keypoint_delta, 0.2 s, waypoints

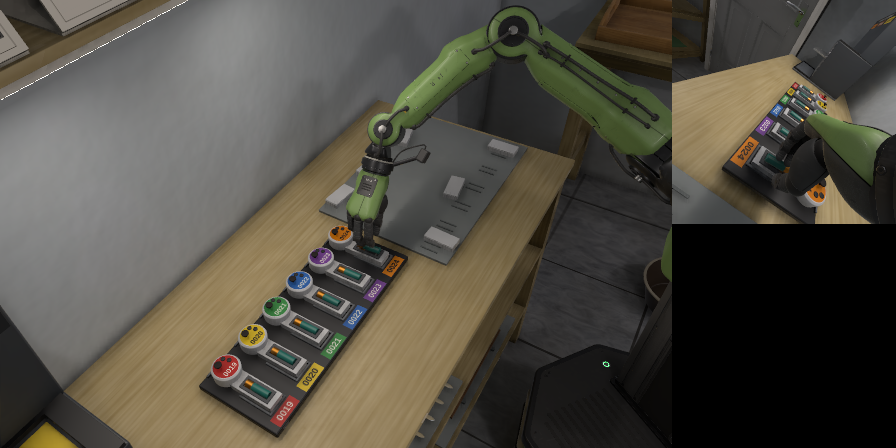R 31 855 843, 2 100 0, -50 1 -86, 18, tips 15 30 124, 23 64 125, 7 63 125, -10 40 66. Base. Camera 918, -4 70 72, 100 5 0

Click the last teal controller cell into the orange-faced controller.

R502505501500500500500500500t500500500i500500500m500501500r500500500 B500500500
